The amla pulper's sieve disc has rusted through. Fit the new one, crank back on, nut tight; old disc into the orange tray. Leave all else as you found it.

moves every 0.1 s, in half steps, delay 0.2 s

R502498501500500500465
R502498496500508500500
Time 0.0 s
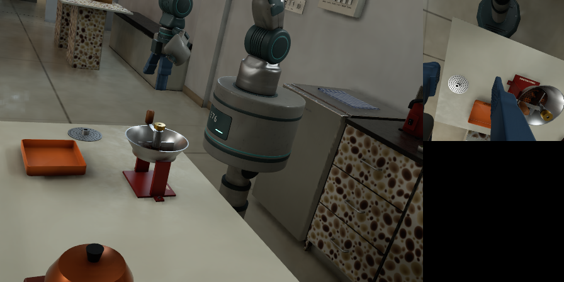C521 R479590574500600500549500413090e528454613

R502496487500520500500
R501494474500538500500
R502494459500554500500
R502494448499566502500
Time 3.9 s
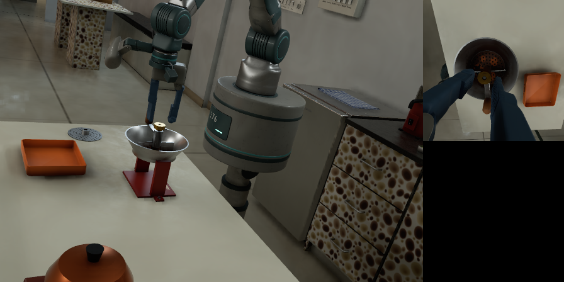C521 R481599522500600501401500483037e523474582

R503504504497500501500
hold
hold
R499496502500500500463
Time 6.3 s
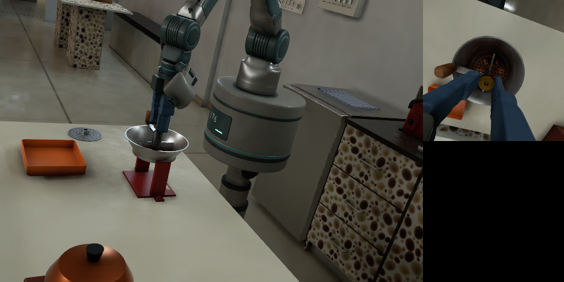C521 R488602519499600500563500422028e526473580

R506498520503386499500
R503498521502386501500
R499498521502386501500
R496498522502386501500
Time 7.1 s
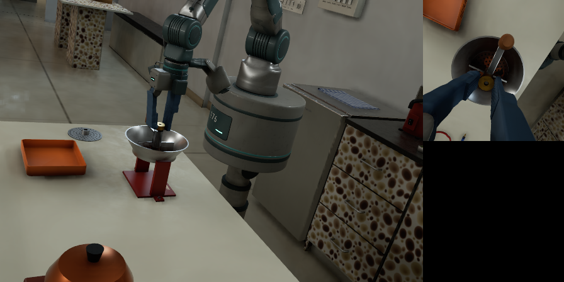C521 R489602524501600499568500573028e525471583

R483498508500386504500
R484498506498386504500
R484498501498386504500
R486498498498394504500
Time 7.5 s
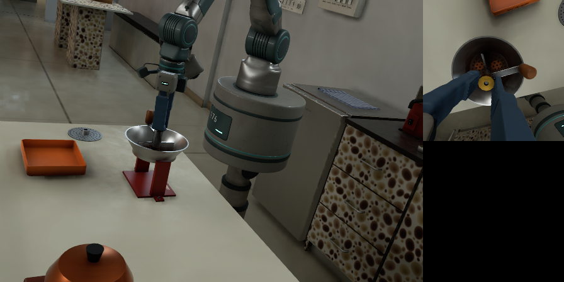C521 R486602526501600500491500600028e524472583

R492498498498434504500
R496498500499476502500
hold
hold
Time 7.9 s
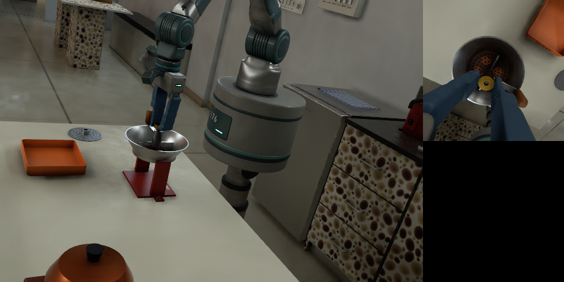C521 R484602525500600501435500576028e523473583

R499496502
R501496503499502502510
R500496504497502501509
hold
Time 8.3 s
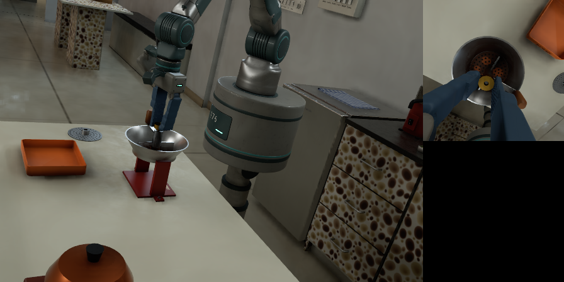C521 R484602525500600501435500576028e524473583

R500496504500500500500
hold
hold
R501498503500508500500
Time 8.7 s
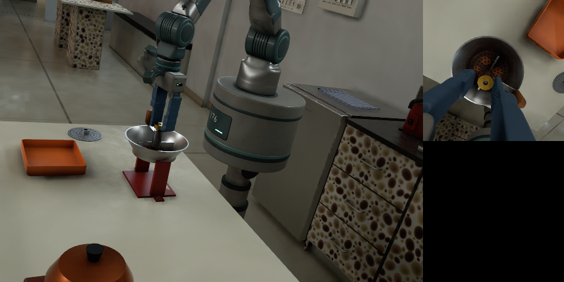C521 R484602525500600500435500576037e523472583

R503498508500548500500
R507498512500592500500
R515496511500614500500
R517496506500618500500
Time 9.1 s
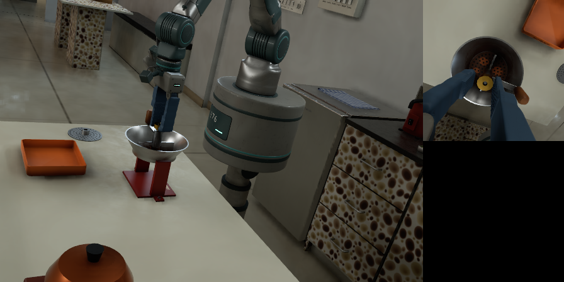C521 R485602526500600500474500597037e524472583

R519498502500618500500
R517498497498618499500
R516498494498618499500
R513498491499618497500
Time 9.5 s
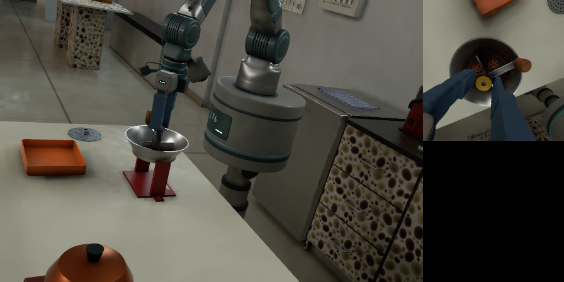C521 R488602526499600500549500587037e526471583

R510498487499618497500
R507498486501618498500
R504496486500616500500
R501496485498616499500
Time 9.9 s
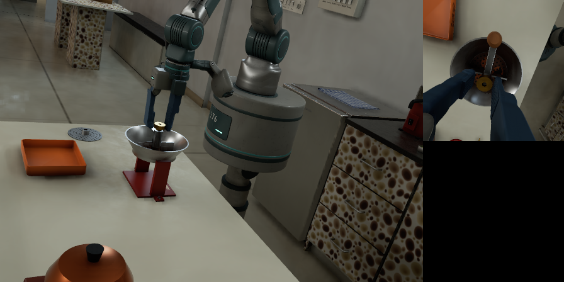C521 R490602523500600501598500518037e527472582

R496496485498618499500
R493498488500618500500
R489498490500618500500
R486498491497616501500
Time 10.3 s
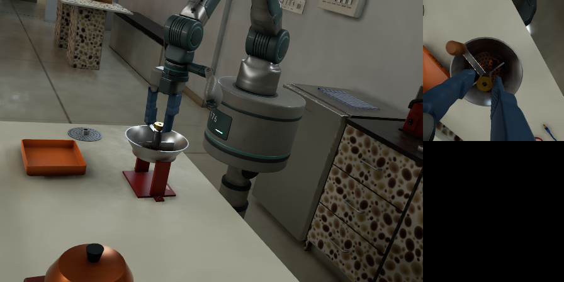C521 R489602519500600501570500429037e526474580

R485496495497616501500
R483496499499618502500
R483496503500618500500
R483498508500616500500
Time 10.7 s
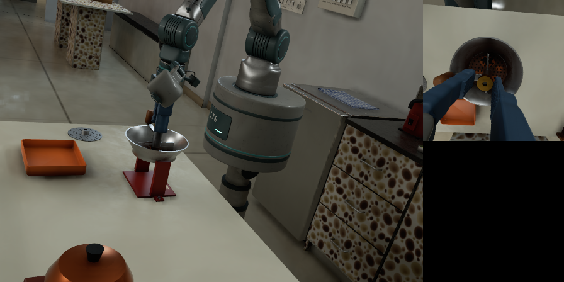C521 R486602518500600500490500400037e524475579

R486498511500616500500
R489498515500618500500
R492496516500618500500
R496496518502608501500
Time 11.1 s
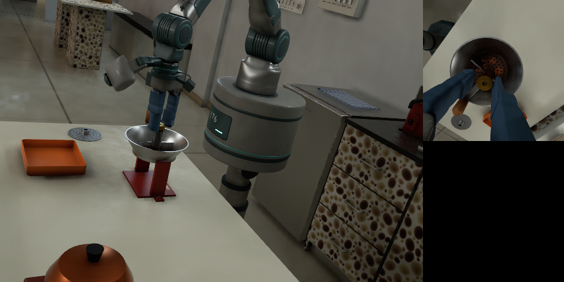C521 R483602519501600500424500435037e523475580

R498496513502568501500
hold
R501498503500504500500
hold
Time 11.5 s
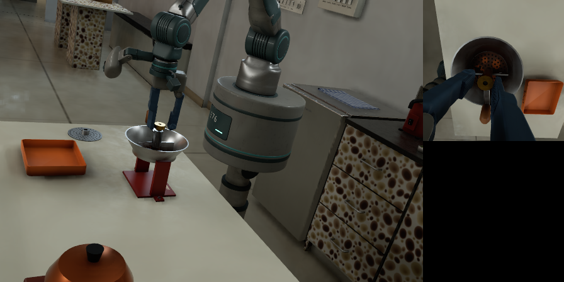C521 R482602522500600500402500482037e522474581

hold
R501496503499498502463
hold
hold
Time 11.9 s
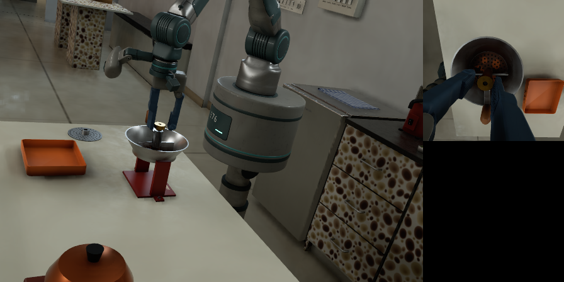C521 R482602522500600500402500482037e522474581

hold
R499496502500500500500
hold
R499496502500492500500
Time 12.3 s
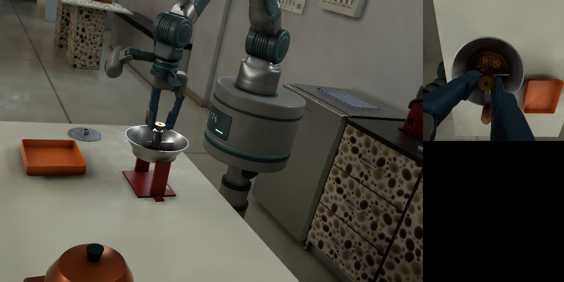C521 R483602522500600500402500482028e523474581

R502496496500452500500
R506496492500408500500
R509496491500386500500
R512496493500382500500
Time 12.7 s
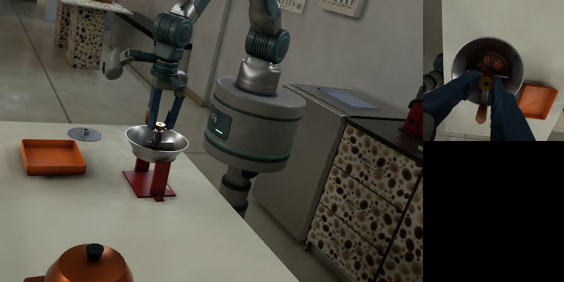C521 R483602521500600500414500449028e523475580

R513496495500382500500
R516496499499384497500
R516496503501384498500
R517496506500382500500
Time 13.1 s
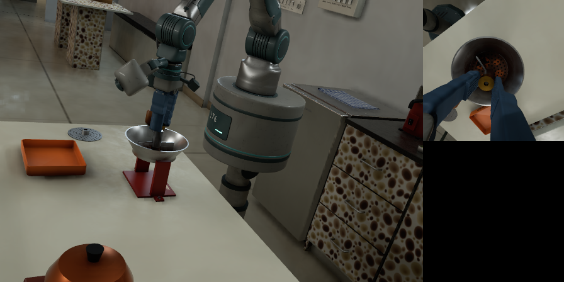C521 R485602519499600500483500401028e524475580

R515496510501382498500
R516496514501384498500
R513496515501384498500
R511496519503382499500
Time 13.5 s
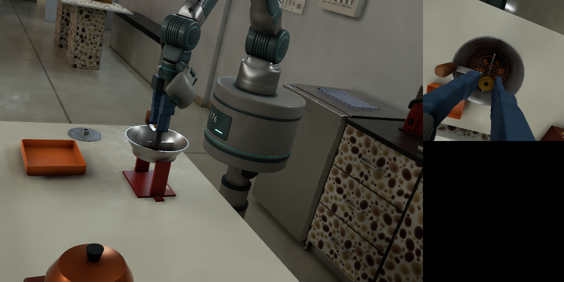C521 R488602519500600499573500431028e526473580

R508496521502382501500
R503496521502384501500
R500496522502384501500
R497496521504384502500
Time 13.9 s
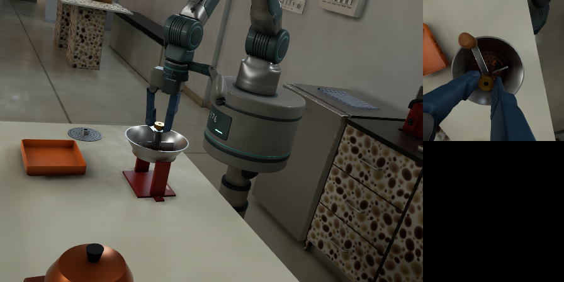C521 R490602522500600499599500512028e526472582

R492496521503384504500
R490496517501384503500
R487496514501384503500
R485496513501384503500
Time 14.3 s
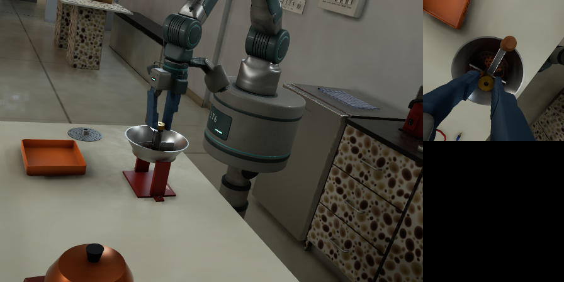C521 R489602525501600499563500577028e526471583

R485496508500382504500
R485496504498382504500
R485496499498384504500
R486496498499392502500
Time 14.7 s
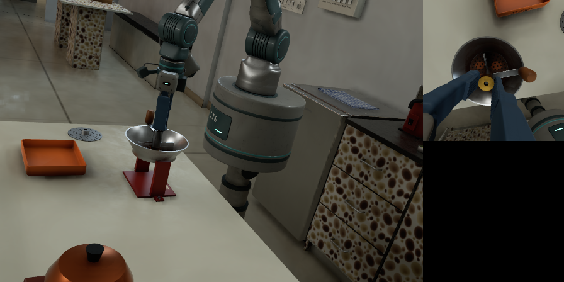C521 R486602526501600500481500598028e524472583

R492496498499432502500
R496496500497474501500
R499496502497496501500
hold
